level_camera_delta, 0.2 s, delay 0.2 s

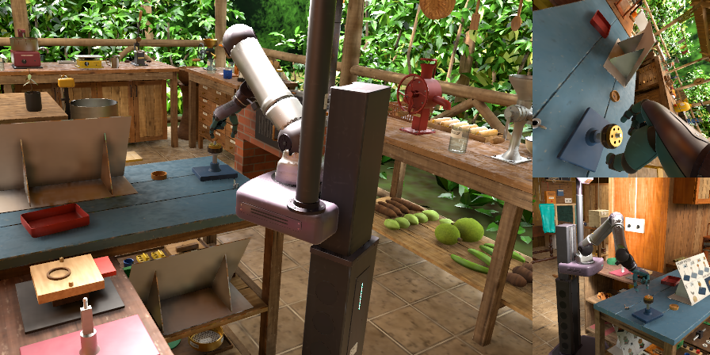R -140 454 1728, -9 95 30, -95 1 -30, 40, tips 15 9 124, 15 85 125, 6 43 74, -10 40 66, -22 39 60. Base. Camera 626, 2 34 94, 100 -5 0

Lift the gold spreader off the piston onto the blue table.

R469505526510501504499t500500500i500500500m500500500r500500500l500500500 B500500500
